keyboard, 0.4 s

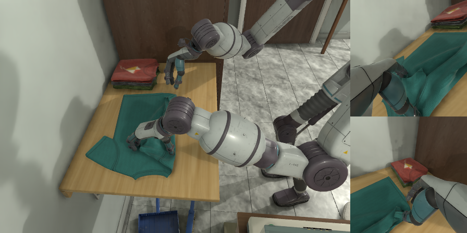R -54 623 798, -25 89 -38, -55 19 82, 34, tips 22 31 154, 30 85 155, 6 86 155. L -130 690 503, -1 100 0, 96 1 -27, 118, tips 23 8 152, 30 -130 154, 7 -131 154. Base. Camera 1491, -5 72 69, 100 7 0

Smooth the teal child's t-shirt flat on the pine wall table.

L> d1 s13 e1 x1 thumb -1 1 -1 middle -1 1 1
